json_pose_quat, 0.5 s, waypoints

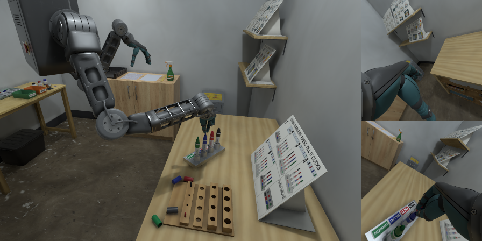R 492 -438 178, 10 4 -99, 90 41 11, 0, tips 16 41 124, 24 55 126, 6 51 125, -10 41 63. L 454 70 421, 0 0 -100, -100 0 0, 96, tips 15 12 123, 21 -106 124, 4 -106 125, -13 -107 122. Camera -189 -1026 669, 59 67 -44, 76 -65 2
{"right": {"position": [0.492, -0.438, 0.178], "rotation": [0.032, 0.540, 0.840, 0.047], "gripper": 0.000, "thumb": [0.016, 0.041, 0.124], "index": [0.024, 0.055, 0.126], "middle": [0.006, 0.051, 0.125], "ring": [-0.010, 0.041, 0.063]}, "left": {"position": [0.454, 0.070, 0.421], "rotation": [0.000, 0.707, -0.707, 0.000], "gripper": 0.096, "thumb": [0.015, 0.012, 0.123], "index": [0.021, -0.106, 0.124], "middle": [0.004, -0.106, 0.125], "ring": [-0.013, -0.107, 0.122]}}

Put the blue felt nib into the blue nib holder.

{"right": {"position": [0.492, -0.438, 0.163], "rotation": [0.032, 0.540, 0.840, 0.048], "thumb": [0.015, 0.043, 0.123], "index": [0.023, 0.053, 0.125], "middle": [0.006, 0.050, 0.124]}}
